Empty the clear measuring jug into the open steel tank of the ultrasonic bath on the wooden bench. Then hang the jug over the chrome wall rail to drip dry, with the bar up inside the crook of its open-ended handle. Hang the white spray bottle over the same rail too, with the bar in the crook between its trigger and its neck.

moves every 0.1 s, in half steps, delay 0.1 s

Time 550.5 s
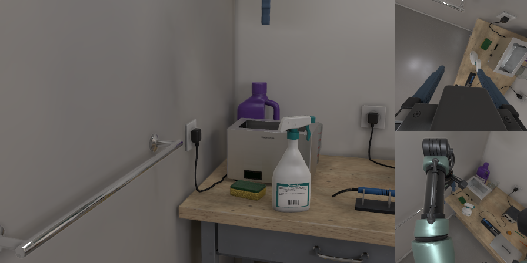C514 R537509547500600500513500599080e579460486

hold
R500504500
R500516500e500516500
R500530500e500530500
R500542500e500540500
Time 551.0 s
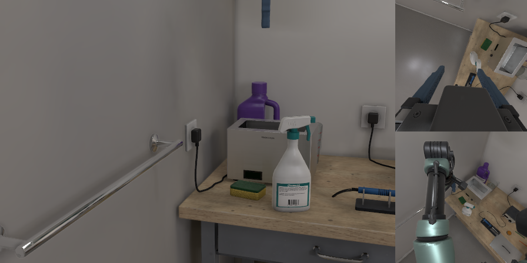C514 R537512547500600500513500599080e579463486

R500550500e498546499
R500548500e498546499
R500540500e500540500
R500540500e500540500
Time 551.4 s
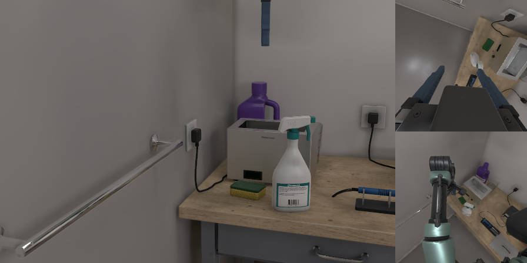C514 R537523547500600500513500599080e579473486

R500540500e500540500
R500538500e500540500
R500538500e500538500
R500536500e500538500
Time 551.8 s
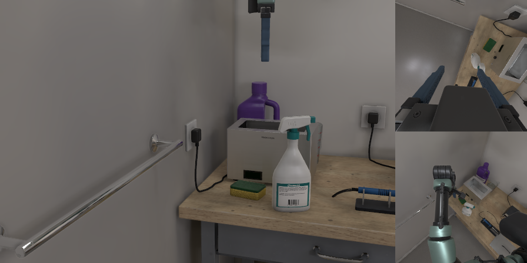C514 R537531547500600500513500599080e579482486

R500538500e500538500
R500534500e502536501
R500524500e502530504
R500510500
